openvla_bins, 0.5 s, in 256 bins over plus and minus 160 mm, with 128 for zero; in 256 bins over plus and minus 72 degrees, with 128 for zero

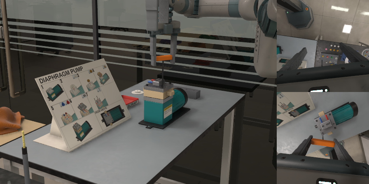R 102 -125 1600, 0 96 29, 90 -13 42, 79. L 46 -164 894, 0 95 30, -24 29 -93, 128. Base. Camera 640, 0 -96 -30

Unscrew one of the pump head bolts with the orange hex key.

128 132 130 128 130 129 138 128 128 128 128 128 128 255 128 128 128
